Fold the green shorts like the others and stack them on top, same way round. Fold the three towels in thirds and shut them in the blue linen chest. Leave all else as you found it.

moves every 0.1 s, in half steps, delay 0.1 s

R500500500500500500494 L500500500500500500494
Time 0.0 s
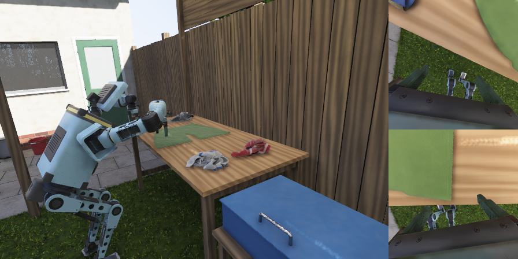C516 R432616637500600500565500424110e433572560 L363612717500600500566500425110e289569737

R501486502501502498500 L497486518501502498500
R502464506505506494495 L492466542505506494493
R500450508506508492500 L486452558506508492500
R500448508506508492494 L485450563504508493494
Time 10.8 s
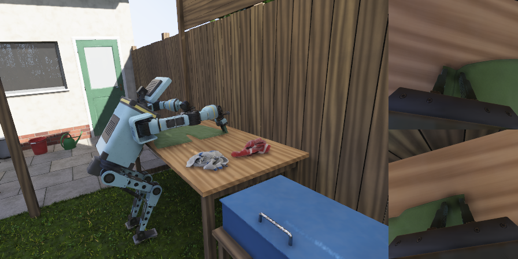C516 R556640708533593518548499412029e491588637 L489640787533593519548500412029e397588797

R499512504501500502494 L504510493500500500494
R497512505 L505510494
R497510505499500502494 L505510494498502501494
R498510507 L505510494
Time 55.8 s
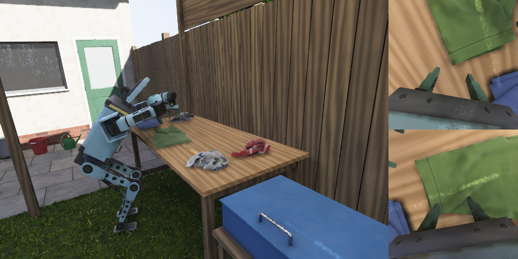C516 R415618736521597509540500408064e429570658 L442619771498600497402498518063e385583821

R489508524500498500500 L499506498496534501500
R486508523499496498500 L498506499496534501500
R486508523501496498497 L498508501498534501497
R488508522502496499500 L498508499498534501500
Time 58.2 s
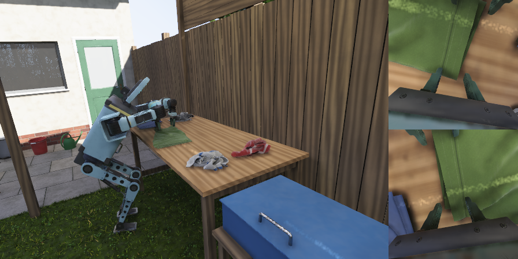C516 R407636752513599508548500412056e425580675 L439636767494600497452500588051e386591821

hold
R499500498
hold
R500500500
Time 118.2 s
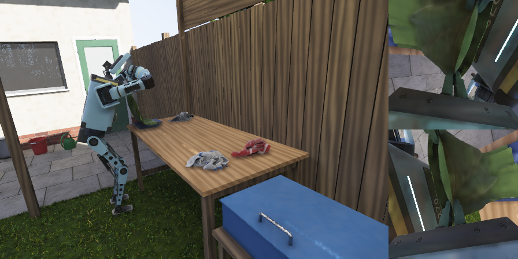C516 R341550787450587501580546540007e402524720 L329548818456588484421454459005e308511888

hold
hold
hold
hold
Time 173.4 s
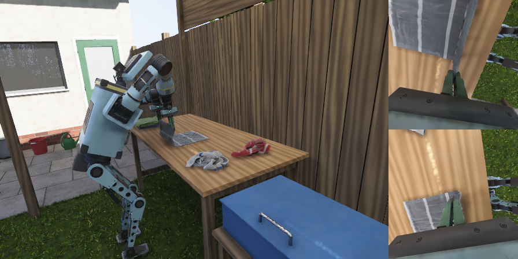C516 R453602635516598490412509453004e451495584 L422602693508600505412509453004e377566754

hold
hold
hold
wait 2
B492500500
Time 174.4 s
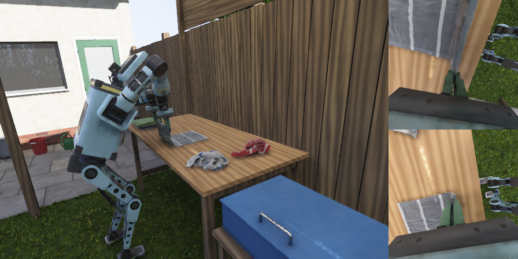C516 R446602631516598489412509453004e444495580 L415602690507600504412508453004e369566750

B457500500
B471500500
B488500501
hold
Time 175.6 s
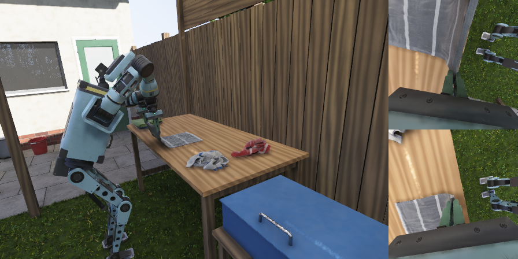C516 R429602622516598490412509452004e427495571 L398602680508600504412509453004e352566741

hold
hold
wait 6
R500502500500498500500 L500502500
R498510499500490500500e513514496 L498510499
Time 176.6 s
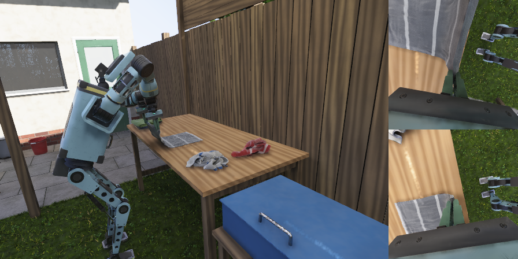C516 R429602622516598490413509452004e427495571 L397602680508600504412509453004e352566741

R493518498500480500500e526526490 L494518495e497496503
R493522498500474500500e530534489 L494522495e495490506
R491522498500474500500e531536491 L494522495e495494504
R491524498500474500500e531538491 L492522494498500501500e496504501
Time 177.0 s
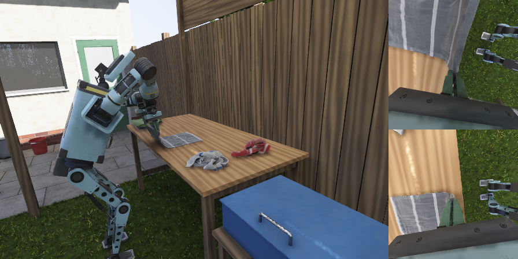C516 R428605622517598492419509441004e431499570 L397605679508600505412509453004e352565741

R491524498498474501500e529540491 L492524494
R491526498498474501500e529544493 L492528494
R491526498500474500500e528542489 L493526496
R491528497500474500500e526544490 L492526494499498502500
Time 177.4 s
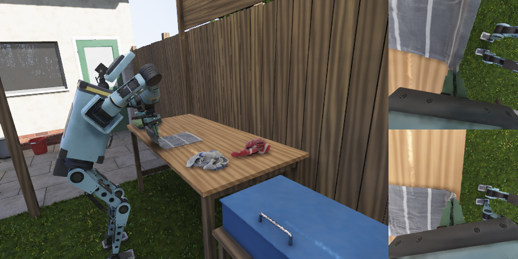C516 R426611621518598494432509427004e438508568 L395611678508600504412509453004e351568741

R493530496500474500500e526544488 L492528494
R491528497502480499500e524546489 L492530494500500500500
R491530497501486498500e524548491 L492530494501500498500
R490532495501488498500e522552491 L490532495501500498500
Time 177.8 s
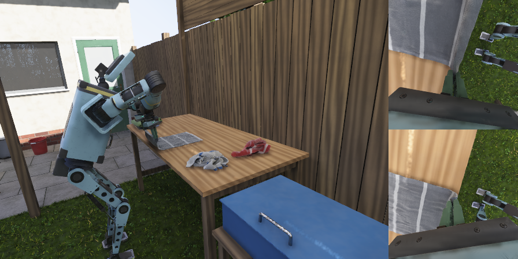C516 R423617621519598499447509416004e443518566 L393617677507600504413508452004e350571741

R491532497504488499500e519552488 L492532494
R490534495504490499500e519556486 L491532492501500498500
R490536495502490499500e517558493 L489534493
R490536495502488499500e514560492 L489536493501500498500e494506500
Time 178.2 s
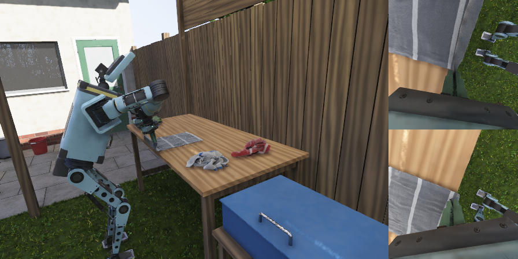C516 R422623620520598502454511412004e448530564 L391623676509599505413510452004e349576741

R488536495501488498500e512560490 L490538495501500498500e491518497
R488540495503490497500e511560488 L489538493
R490538495504490499500e505558488 L489536493501500498500
R493522496e503538489 L494522495
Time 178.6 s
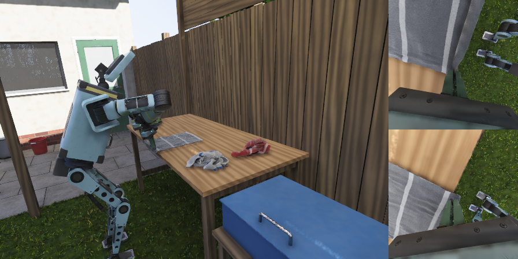C516 R419633619521598506462514409004e451544562 L389633674511599506413512452004e347580740

hold
hold
hold
hold
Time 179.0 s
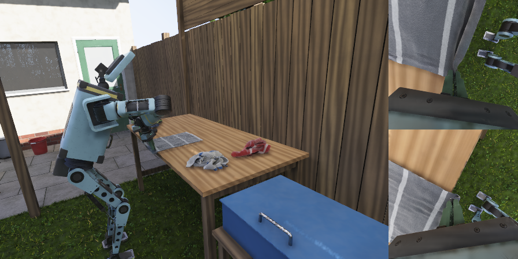C516 R418635618521598507464514408004e451548560 L388635673512599506413513452004e347581739

hold
R502500501
hold
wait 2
R498500499500500500510 L498500499500500500510
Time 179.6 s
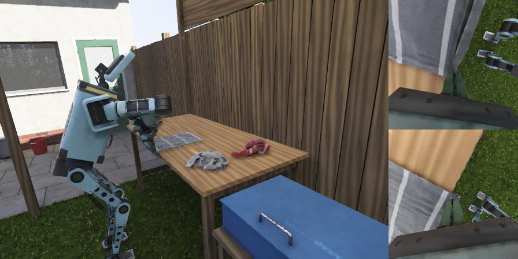C516 R418635618521598507464514408004e451548560 L388635673512599506413513452004e347581739

R495500497500500500524e500514494 L495500497500500500524
R495498497e501520489 L495498497
R497494497500498500507e500516487 L498494499500500500512
R501476498e499508482 L499476502
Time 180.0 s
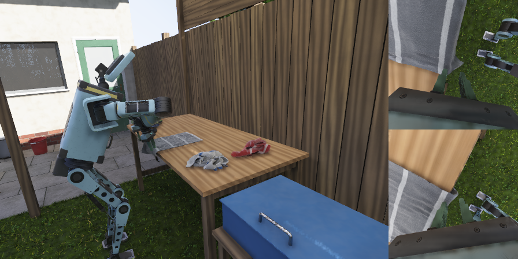C516 R417635618521598507464514408034e451551559 L387635673512599506413513452034e347582739

R504456499500500500506e498500473 L499456504500500500506
R505444496e497480476 L500442506
R507438496 L500438508500498500500
R508442498498492501500 L503444510500486500500
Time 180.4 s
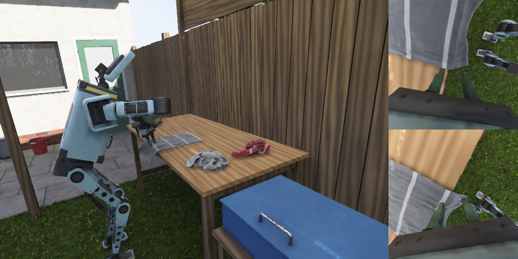C516 R418625617521598507464514408040e451550554 L387625674512599506413513452040e348577740

R508454498497484503500 L503454510498472501500
R508458500497480503500 L503458510496466501500e506466507
R508460500495482504503 L503458510496466501503e507452508
R508460500495482504500 L503460510496466501500e504458505
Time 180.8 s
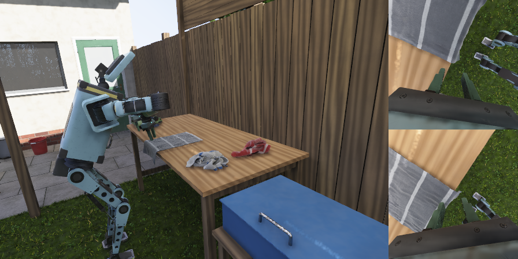C516 R420614617518598507475512404040e450542549 L388614676510599506425512435040e349571742

R510460499497480503500 L503460510497466503500e503462503
R510460499497480505500 L503460510499466502500e502466506
R510462499497482505500 L505462511498468501500e499472504
R510462499497482503500 L505464511496468501500e497466505
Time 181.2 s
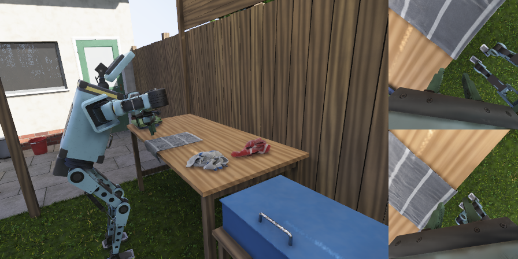C516 R422605617514599507489509401043e448537545 L388605678507600507444510418043e350562743

R510464499495482504500 L505464511496466501503e495456506
R513466500495482504503 L505466511498466501500e497464503
R513468500497482503500 L507466510498466501500e497476503
R513470500497482503500 L507468510496466501500
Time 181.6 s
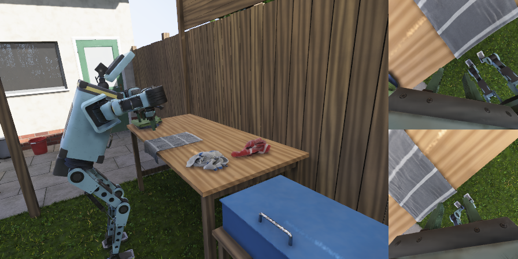C516 R425597617511599506503505400046e446533542 L390597681505600506467507406046e349554744

R515468502497480503500 L508470512496468501500
R515472502497480505500 L508472512496468501500
R515474502497482505500 L510474512498466501500e493472504
R515476500497482503500 L510476514498466501500e491472505
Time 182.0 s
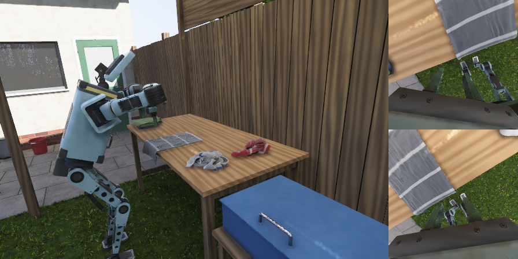C516 R428591617507600505518504402046e445531540 L392591683503600504492504400046e348550744

R515478502497482503503 L510478514496466501503e492480502
R518480503495482504500 L510480514496466501500e496492501
R518482503495480504500 L510482514498468501500e496492501
R517486501497480503500 L510486514498468501500
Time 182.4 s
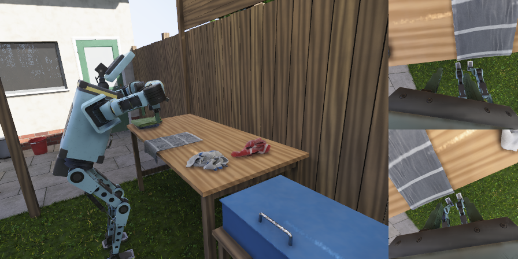C516 R432586617503600503532501405049e445530540 L394586687501600502519502402049e346546745

R517488501497482503500 L513488515496466501500
R520492502497482503500 L513492515496466501500
R518494505497482503500 L513494515498470501500
R511498503 L507496508498482501500
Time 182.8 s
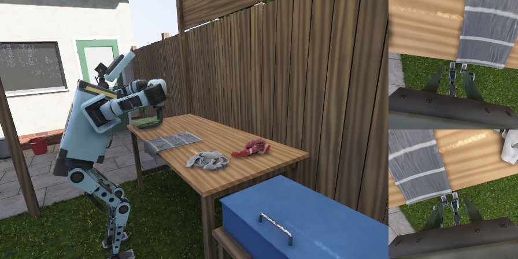C516 R436583618501600500545500411049e445530540 L397583690500600500543500410049e345545745

L502500501500494500500
R499498498500500500500 L500500500
L500500500500500500500
R500500500
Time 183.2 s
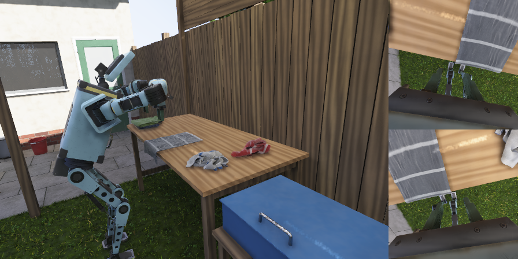C516 R436583618500600500548500412049e446531541 L397583690500600500548500412049e345544745

hold
B501498500
B501496500
B500495500
B500494500
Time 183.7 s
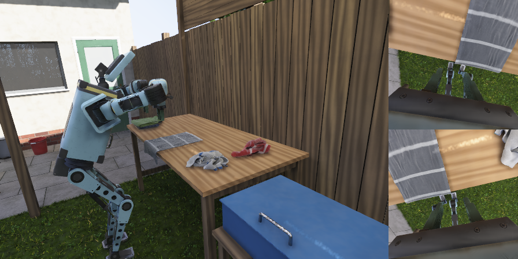C516 R437583618500600500548500412049e446531540 L398583690500600500548500412049e346544745

B500493500
B501492500
B501490500
B501489500
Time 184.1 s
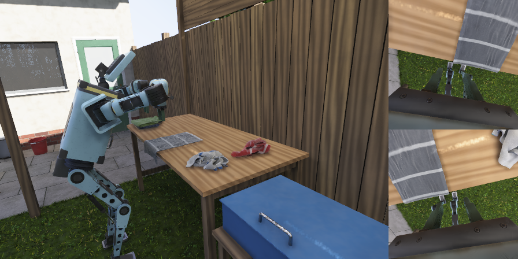C516 R438583615500600500548500412049e448531538 L399583687500600500548500412049e347544742

B500487500
B500486500
B501485500
B502484500
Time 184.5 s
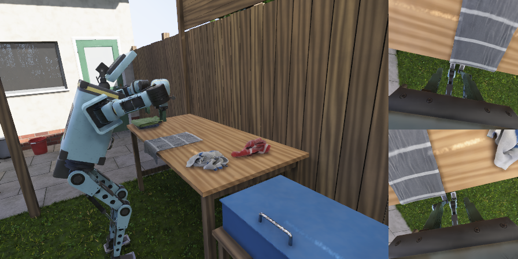C516 R441583610500600500548500412049e451531533 L402583683500600500548500412049e350544737

B501483500
B501482500
B501480500
B501479500
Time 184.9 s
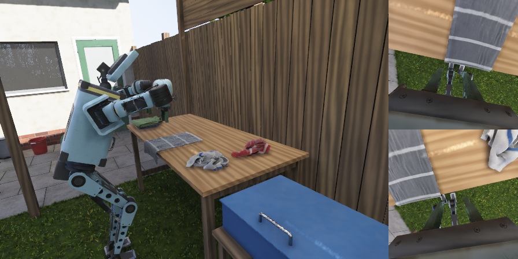C516 R446583604500600500548500412049e455531526 L406583676500600500548500412049e354544731

B501478500
B502477500
B502476500
B502475500
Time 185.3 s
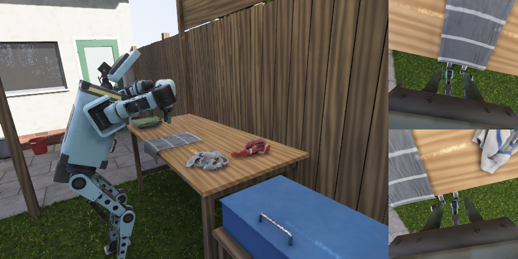C516 R451583595500600500548500412049e460531518 L412583668500600500548500412049e360544723

B502473500
B501472500
B501472500
B502471500
